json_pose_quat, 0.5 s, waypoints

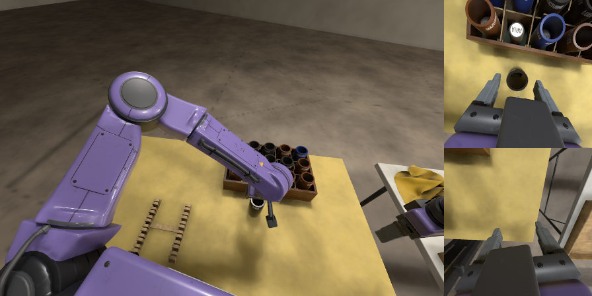R 379 -377 221, 0 0 -100, 39 -92 0, 72. L 419 -22 137, 27 4 -96, 15 -99 0, 72. Base. Head 18 49. Camera 125 23 701, 63 20 -75, 30 -95 0
{"right": {"position": [0.379, -0.377, 0.221], "rotation": [0.000, -0.980, -0.197, 0.001], "gripper": 0.072}, "left": {"position": [0.419, -0.022, 0.137], "rotation": [0.011, -0.988, -0.076, -0.137], "gripper": 0.072}, "base": [0.000, 0.000, 0.000], "head": [0.307, 0.850]}

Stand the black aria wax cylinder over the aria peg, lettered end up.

{"left": {"position": [0.418, -0.023, 0.100], "rotation": [0.012, -0.987, -0.072, -0.141]}}
